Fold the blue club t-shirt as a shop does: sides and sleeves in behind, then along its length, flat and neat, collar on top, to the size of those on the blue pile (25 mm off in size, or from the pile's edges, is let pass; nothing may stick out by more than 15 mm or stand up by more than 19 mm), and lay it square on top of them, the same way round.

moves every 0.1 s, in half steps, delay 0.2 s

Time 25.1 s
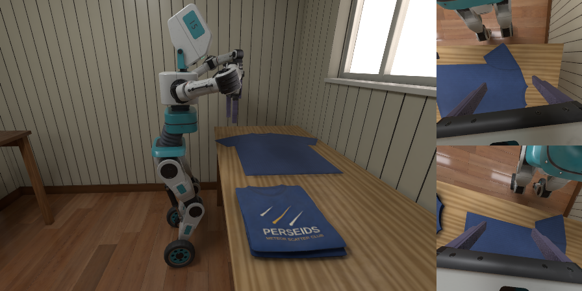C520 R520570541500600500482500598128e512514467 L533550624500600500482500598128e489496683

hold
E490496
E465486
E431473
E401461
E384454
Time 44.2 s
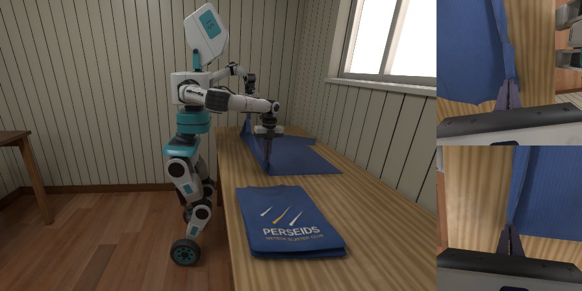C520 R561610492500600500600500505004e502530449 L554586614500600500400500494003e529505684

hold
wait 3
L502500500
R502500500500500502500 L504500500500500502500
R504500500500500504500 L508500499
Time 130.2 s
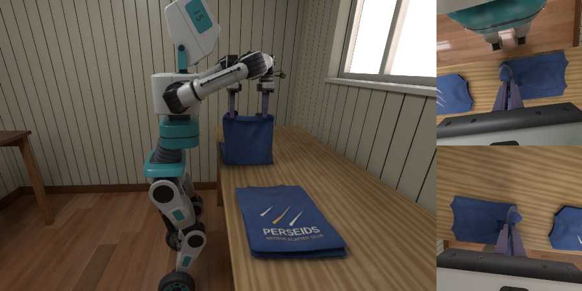C520 R562563524501600497505497400008e534500455 L519563522500600497494503600007e516499598

R499522524496500500500 L499522524496500500500
R498520522 L500522522
R498520520498500500500 L498520520498500502500
R500520518496500500500 L498518520496500502500
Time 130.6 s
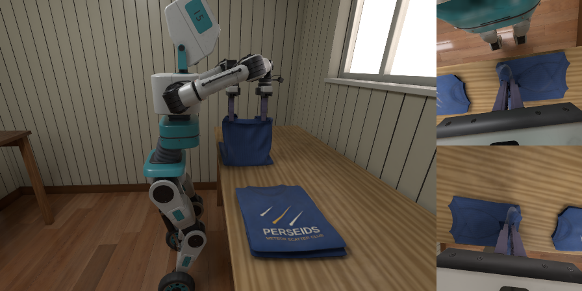C520 R562568530501600494505494400008e535502463 L519568527501600494494506600007e515503606

R500518520 L498516520496500500500
R500514518498500498500 L498514518
R499514514498500498500 L499514514498500500500
R499514512498500500500 L501514512
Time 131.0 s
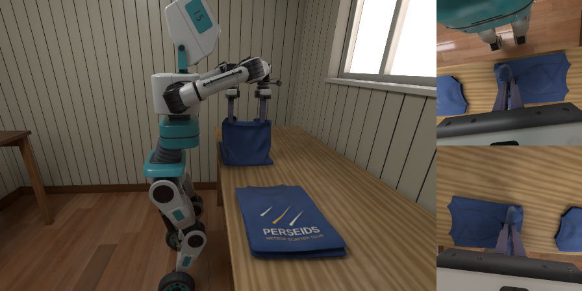C520 R561572534501600492505492400008e535504468 L519572532501600492494508599007e514506612

R499512512 L501512512498500500500
R499506506498500500500
R500500502 L500502502
hold
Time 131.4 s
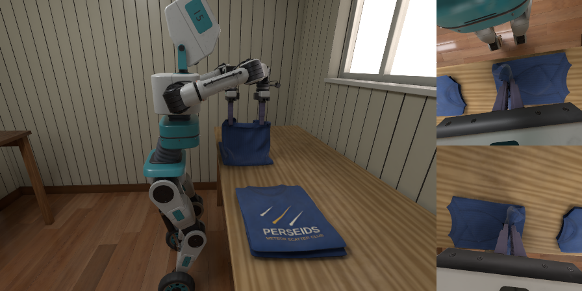C520 R561575537501600490505490401008e535505472 L519575534501600490494510599007e512509616

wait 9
R500500498 L500500498 B500500501
B500500503
R500500496 L500500498 B500500504
R501500494500502500500 L500500498498502500500 B500500506
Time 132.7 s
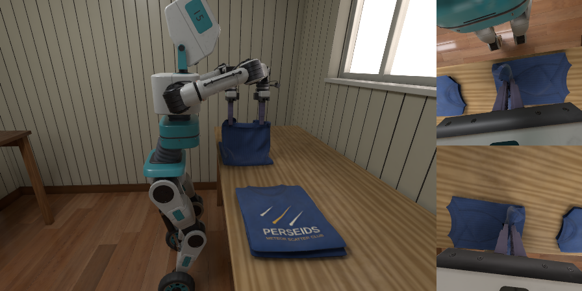C520 R561575537502599490505490401008e535505473 L518575534501600490494510599007e512509616

R501498492 L500498496 B500500507
R501498492500502500500 L503498494500502500500 B500500509
R501500488500504500500 L503500492 B500500510
R502500486 L501500490500504500500 B500500511
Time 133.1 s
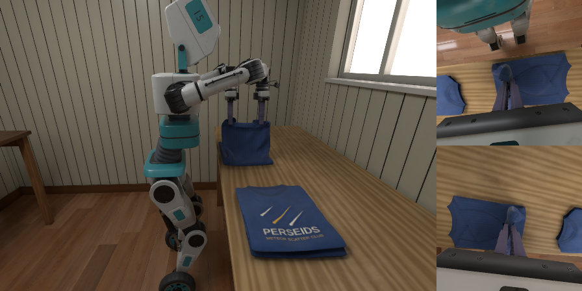C520 R561575538502599490506490401008e536505473 L518575535501599490493510599007e511509617

R504500484500504502500 L502500488 B500500512
R503500482500504502500 L504500488500504500500 B500500514
R503500478498506500500 L504500488500506500500 B500500515
R504500476498506500500 L502500486500506500500 B500500516
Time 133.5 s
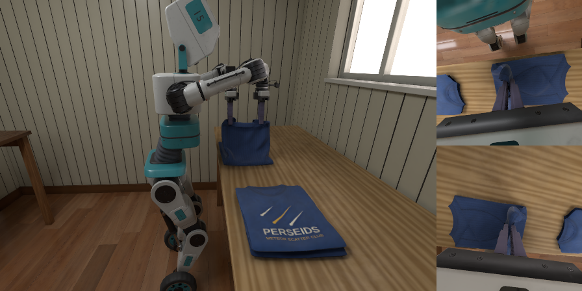C520 R561575539501600490507490401008e538505473 L518575536501599490492510599007e509509617

R504500476500506500500 L503500484500506500500 B500500517
R505500474500506500500 L505500483500506500500 B500500519
R506500473500506500500 L506500481498506500500e508494483 B500500520
R505500470500508500500 L504500480498508500500 B500500520
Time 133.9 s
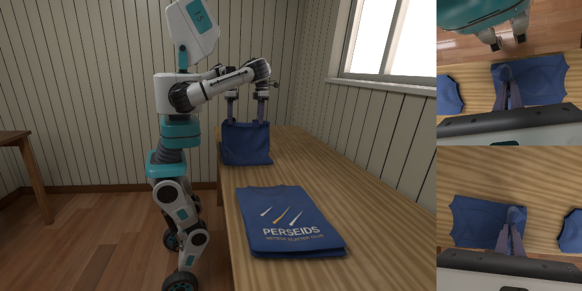C520 R560575540502599490508490401008e541505474 L518575536501600490492510599007e506509617

R506500466500508500500 L503500480500508500500 B500500521
R507500465500508500500 L505500479500508500500 B500500522
R508500465500508500500 L506500477500508500500 B500500522
R506500464499508502500e501490469 L505500476500508500500 B500500522
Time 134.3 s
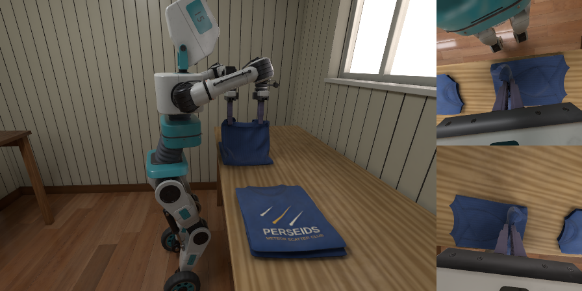C520 R560575540502599490508490401008e544504473 L518575537501600490491510599007e501508617

R505500464499510502500e499490468 L505500476498508499500 B500500523
R506498464500510500500e502498467 L506500477498510499500 B500500524
R507500462498508499500e502500463 L507500475500510500500 B500500524
R508500460498508499500 L507498475500508500500 B500500524
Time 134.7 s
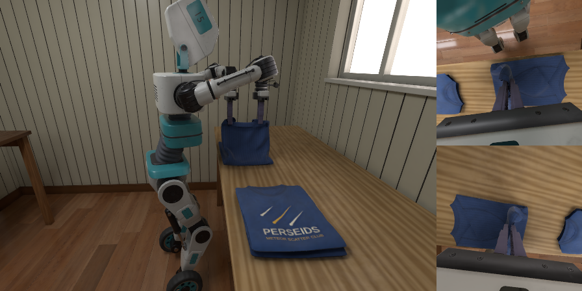C520 R560575541501600490508490401008e548502473 L518575537501599490491510599007e497509616

R507500460500510500500 L508500475500508500500 B500500524
R508500460500510500500 L506500474501510498500 B500500525
R507500459500510500500 L507500475501510498500 B500500525
R507498461499510502500 L507498475498510499500 B500500524
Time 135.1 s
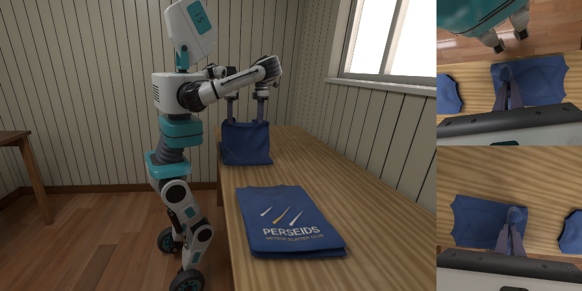C520 R560575541502600490509490401008e552502473 L518575537501600490490510599007e493509615

R508498460499510502500 L506500474498510499500 B500500523
R507500459498510499500 L506500474500510500500 B500500523
R505500460498510499500 L507500474500510500500 B500500523
R507500463500508500500 L505500475500508500500 B500500523
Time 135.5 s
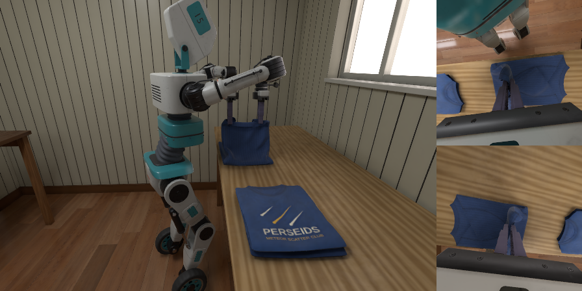C520 R560575541501600490509490401008e556503472 L518575537502599490491510599007e489509614

R508500463500508500500 L505500475500508500500 B500500522
R507500462499510502500 L507500476500510500500 B500500521
R506500464499510502500 L507500478500510500500 B500500520
R506500466500508500500 L505500477498508499500 B500500520
